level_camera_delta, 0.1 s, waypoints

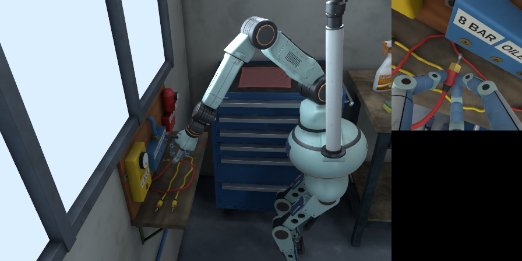R -147 827 1110, -53 84 9, 19 2 98, 8, tips 0 -25 145, 5 2 147, -4 2 146. Camera 1753, -4 53 85, 100 7 0

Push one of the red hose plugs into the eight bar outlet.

R500500501500500500519t500524488i467483470m531482471
